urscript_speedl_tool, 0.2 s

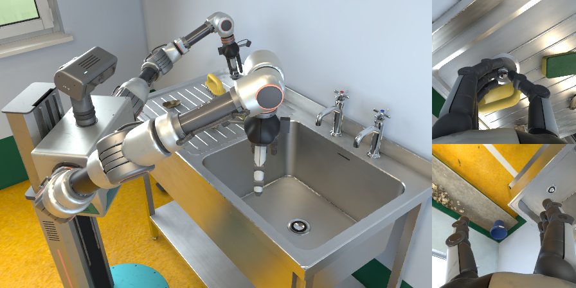R 78 599 777, 0 100 0, 17 0 98, 126, tips 0 -75 145, 23 74 147, 0 74 147, -23 74 147. L 57 843 1813, 21 98 0, 0 0 -100, 16, tips 0 15 145, 23 -10 145, 0 -18 147, -23 -17 145. Base. Camera 1231, -2 56 83, 100 4 0

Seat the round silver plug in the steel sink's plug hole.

speedl(in_tool([0.000, 0.000, 0.000, 0.00, 0.00, 0.00]), a=5) # right
rq_move(0) # right
set_thumb([0.000, 0.000, 0.000]) # right
set_index([0.000, 0.000, 0.000]) # right
set_middle([0.000, 0.000, 0.000]) # right
set_ring([0.000, 0.000, 0.000]) # right
speedl(in_tool([-0.079, 0.127, -0.123, 0.00, 0.00, 0.00]), a=5) # left
rq_move(253) # left
set_thumb([0.000, -0.013, -0.007]) # left
set_index([0.000, 0.008, 0.000]) # left
set_middle([0.000, 0.000, 0.000]) # left
set_ring([0.000, 0.000, 0.000]) # left
set_base([0.000, 0.000, 0.00])
